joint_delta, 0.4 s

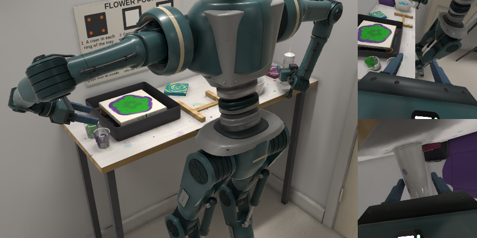R joints 37 83 -120 99 -49 -90 -16, 277 -596 75, 81 -58 -8, 58 81 0, 70. L joints 79 105 -109 102 -34 83 -120, 228 382 190, -11 -86 -49, -99 13 -1, 72. Torso joints 460. Base. Camera -763 720 758, 71 -48 -51, -57 -82 -3

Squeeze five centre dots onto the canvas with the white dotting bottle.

R503496504491504510501500
